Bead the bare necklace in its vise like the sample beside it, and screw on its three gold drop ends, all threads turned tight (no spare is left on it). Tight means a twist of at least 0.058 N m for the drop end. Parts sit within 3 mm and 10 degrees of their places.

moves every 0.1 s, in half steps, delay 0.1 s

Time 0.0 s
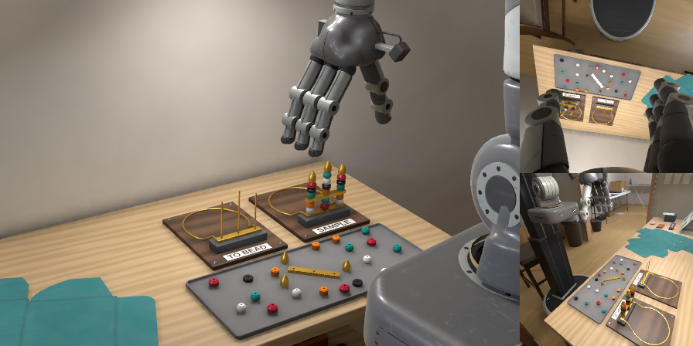C525 R538613537500600500424500435152t500408676i530590678m500590678r470590678e571496458

hold
Ri500503499r500503499
Ri500513494r500513494
Ri500520490r500520490
Ri500527483r500527483
Ri500521485r500521485
Ri500513490r500513490
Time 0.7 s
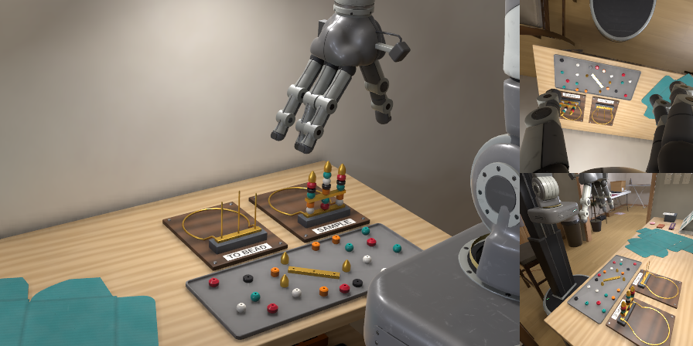C525 R538613537500600500424500435152t500407676i530618663m500590678r470618663e571496458

Ri500507494r500507494
hold
Rt500501500i500501499m500499500r500501499
Rt500509500m500491500
Rt500512500m500488500
R498502500500502500500t500511499m500489499
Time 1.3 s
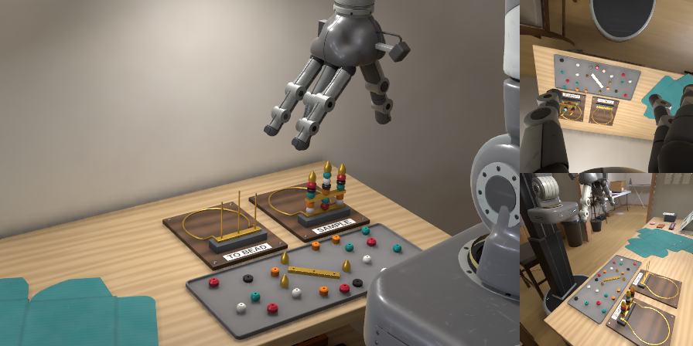C525 R538613537500600500424500435148t500413677i530625657m500584679r470625657e571496458

R496508500500504500500t500509499m500490499
R494518502500506500500t500507500m500489500
R492526502500508500500t500507500m500488500
R490534503500510500500t500507500m500488500
R490540503500512502500t500507500m500488500
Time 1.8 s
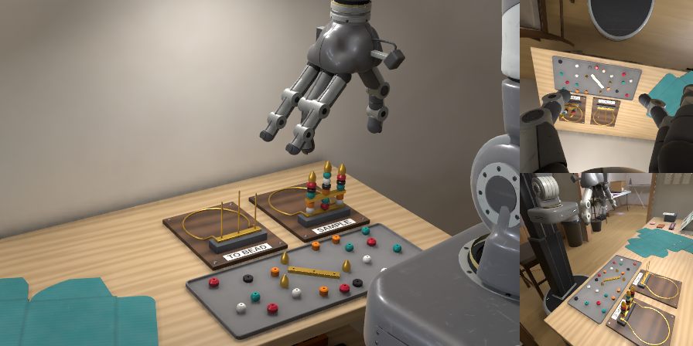C525 R536618538500600500421500439116t500426676i530625657m500565678r470625657e568497461

R490546505500516502500t500508500m500488500
R488552505500520502500t500508499m500488500
R488556503500522500500t500509499m500488496
R488558503500524500500t500509500m500488491
R488558503500526502500t500510500m500487484
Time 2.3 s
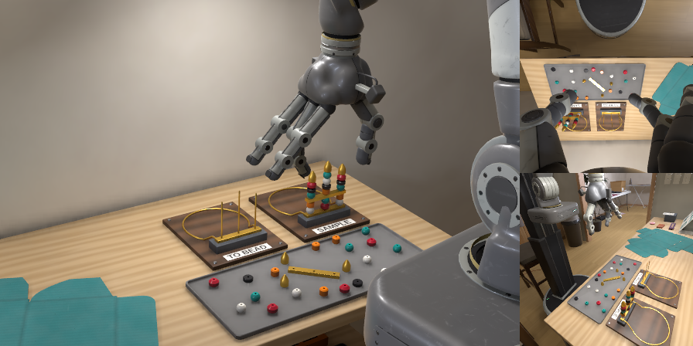C525 R533632539500600499411499455085t500437676i530625657m500546676r470625657e562500470

R488558505500528502500t500510500m500488486
R488558505500528502500t500510500m500489492
R488558505500528502500t500511493m500490497
R488556503502528502500t500512488m500488499
R488556503502528504500t500512485m500495500
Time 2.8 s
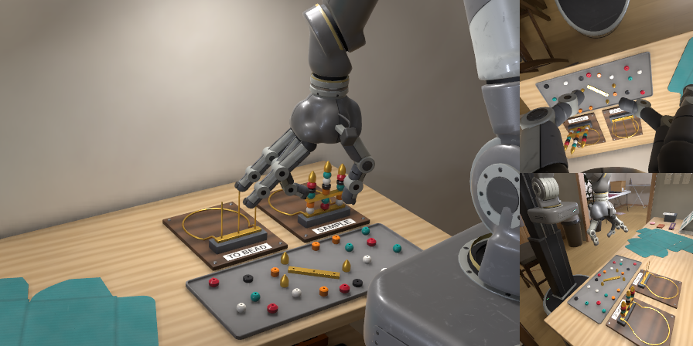C525 R530649540498600499402498481050t500453673i530625657m500527660r470625657e554506481

R488558503500528504500t500512488m500495500
R490558505500528502500t500510493m500496500
R490558505502526502500t500507497
R490558503502526502500t500505500
R490558501500526502500t500505500
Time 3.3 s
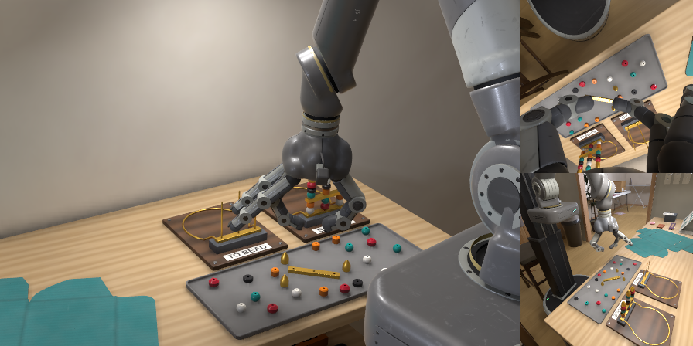C525 R526665541496600500400496508026t500469657i530625657m500519660r470625657e547515490

R490558503500524502500t500506500
R490556503502522502500t500506500
R492554501502520502500t500505500
R492548501500516502500t500500499m500499500
R494540502500514502500t500501499i500497502m500496498r500497502
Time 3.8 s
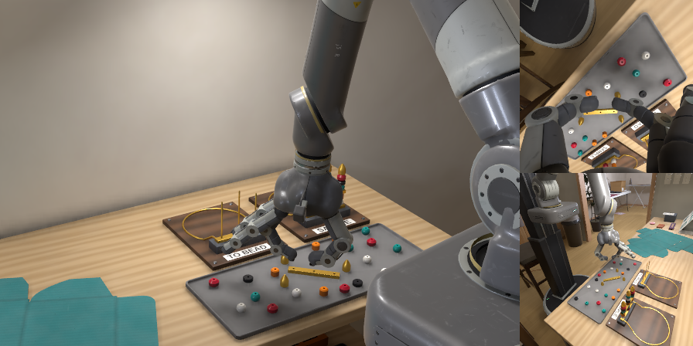C525 R524681542496600501405495530019t500477658i530625657m500519660r470625657e541524499

R498532502502510500500t500502500i500499500m500501500r500499500
R498526500502506500500t500502500i500500501m500498499r500500501
R498518500500506500500i500502498m500502501r500502498
R500512500t500501500
R500506500
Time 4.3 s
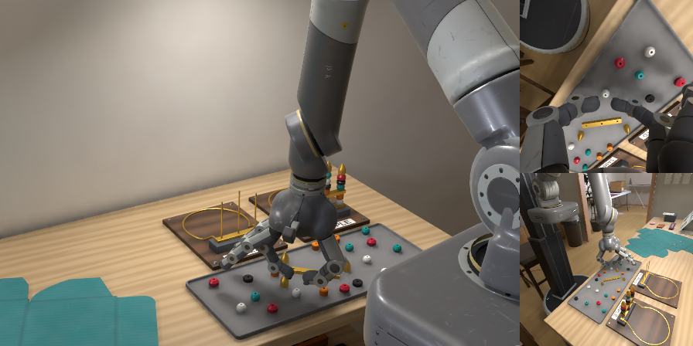C525 R523688542496600502408495538017t500478657i530624657m500518659r470624657e538529503

Ri500501500r500501500
hold
hold
R500514502
R500528504
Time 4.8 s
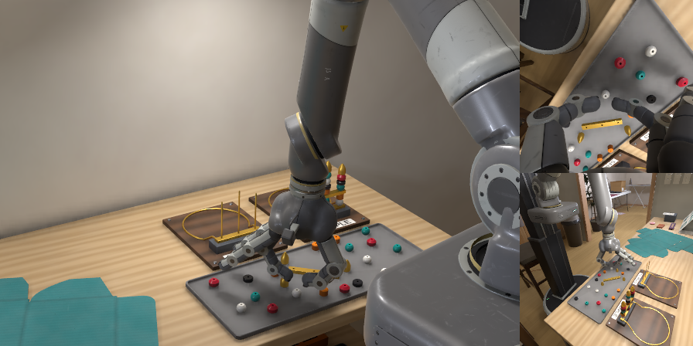C525 R523689542496600502408495538017t500478657i530625657m500519660r470625657e538530504

R500528504
R500518500
R500510498
R500506500
hold
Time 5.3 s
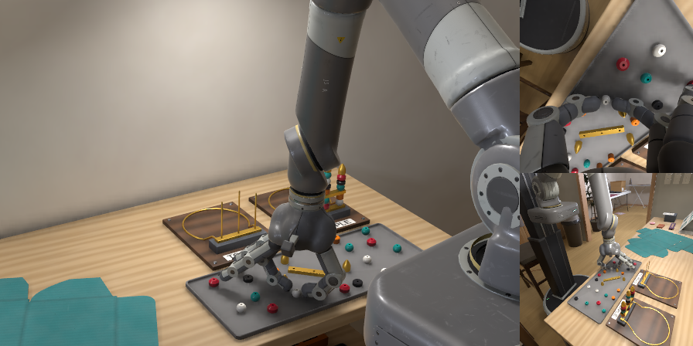C525 R523695542496600502407495538017t500478657i530625657m500519660r470625657e538534507

hold
hold
Rt500505500m500495500
hold
Rm500495500
Rt500504500m500495500
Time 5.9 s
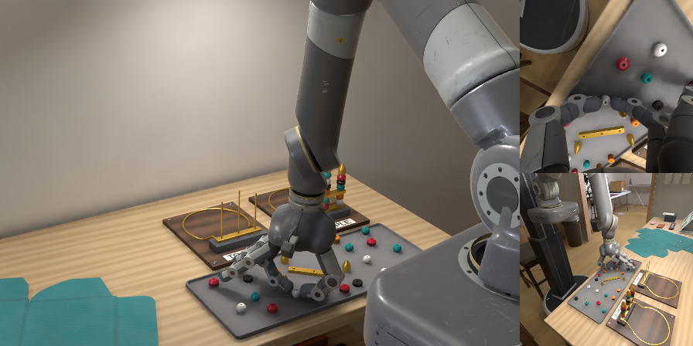C525 R523695543496600502407495538010t500482658i530625657m500515660r470625657e538534507

Rt500499500m500498499
Ri500497502r500497502
Ri500496503r500496503
Rt500502499i500496503m500498499r500496503
R500492500i500495504r500495504e498494494
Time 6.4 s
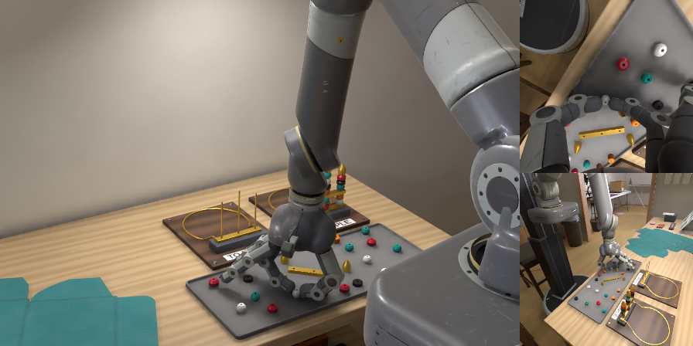C525 R523695543496600502407495538009t500481658i530621660m500513659r470621660e538534507

R500480500i500495504r500495504e499486486
R494460504e498472474
R485436515e497462460
R470422532e491462456
R453420549e484474461
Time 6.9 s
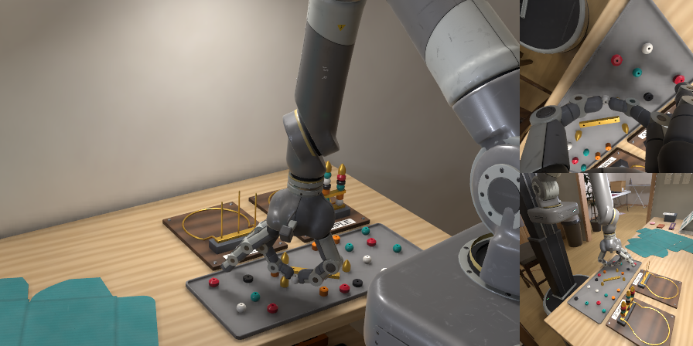C525 R521684545495600502408495538008t500482658i530616664m500513660r470616664e537526499

R438426564500502500500e478492473
R430438573500504500500e473510488
R427450579500508500500e468524502
R423460583500514500500e465538512
R425470579500518500500e465546518
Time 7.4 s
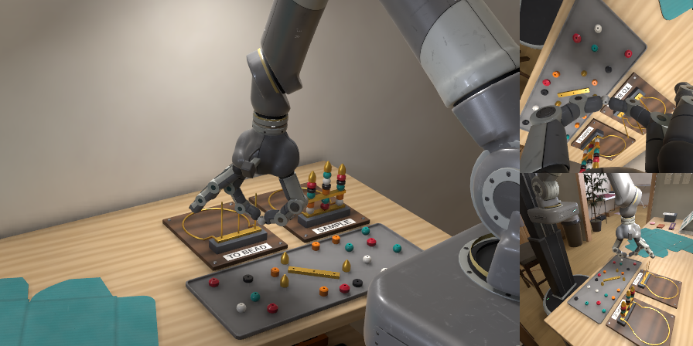C525 R502666564495600502410495542008t500482658i530616664m500513660r470616664e529530496

R432482570500516500500e469550520
R449494555502510502500e475546520
R468504534502506502500e485532515
R485506517
hold
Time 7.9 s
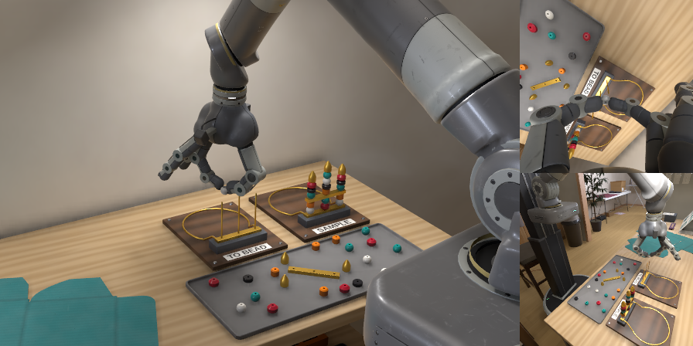C525 R488663579496600502415495552008t500482658i530616664m500513660r470616664e523541501

R500502500
hold
hold
R500510500t500503499i500497502m500496498r500497502
R500520502i500493505m500495498r500493505
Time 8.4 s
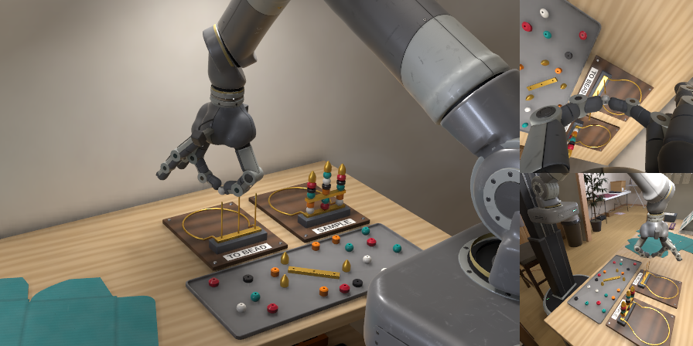C525 R488664580496600503415495552008t500482658i530616664m500513660r470616664e523541501

R500524502i500492505r500492505
R500522500i500492505r500492505
R500524500i500494504r500494504
R500526500
R500532500
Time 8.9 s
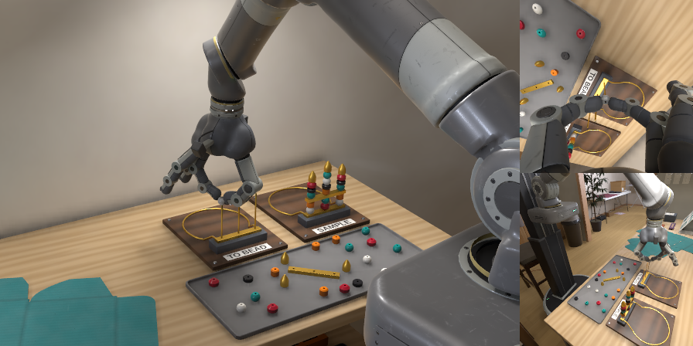C525 R488671580496600503415495552008t500482658i530606671m500513660r470606671e522545504

R500536500i500498501r500498501
R500542500
R500544500
R500546500
R500542500
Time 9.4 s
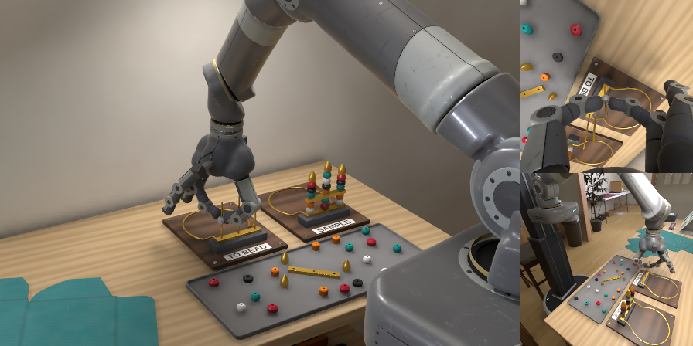C525 R488682580496600503415495552008t500482658i530603672m500513660r470603672e521552507

R500530500
R500514500
R502504500
hold
R500500500
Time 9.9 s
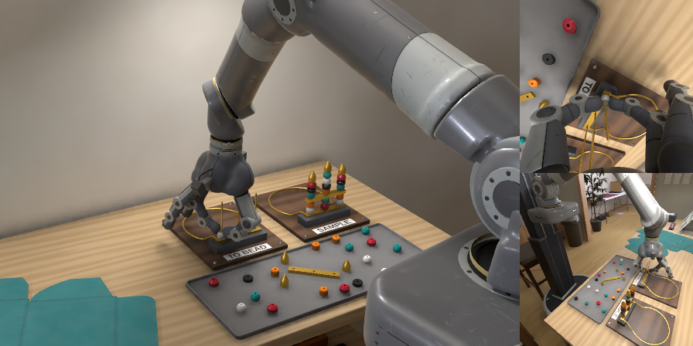C525 R488687580496600503415495552008t500482658i530603672m500513660r470603672e520555508

hold
Rt500502499m500496498
Rt500501500m500499500
R500496500t500499500m500501500
R500486500t500498500m500502500
R500472500t500496500m500504500
R502448500t500498500i500510494m500505500r500510494
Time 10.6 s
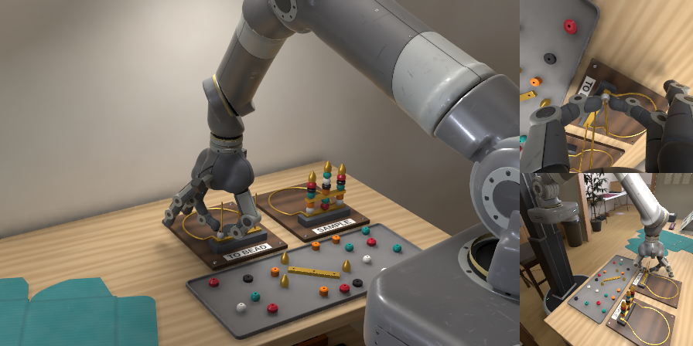C525 R488684580495600503415495552012t500480658i530603672m500515660r470603672e521553507

R502428500i500515490r500515490
R500418500i500516489r500516489
R504424496498498500500i500511491r500511491e506458476
R517452485498492500500i500507494r500507494e511462479
R532484472500486498500e519464487
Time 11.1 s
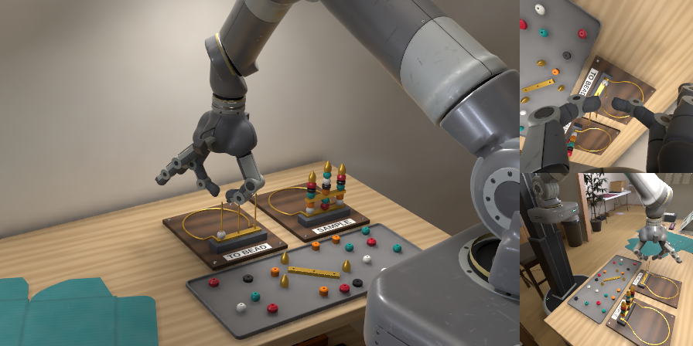C525 R489666578495600503413494549016t500479658i530622659m500519660r470622659e524540501

R552518459500478498500i500503498r500503498e526468494
R563544450500468500500e530474504
R567564444498462500500
R567570448498462500500
R557568454500468500500
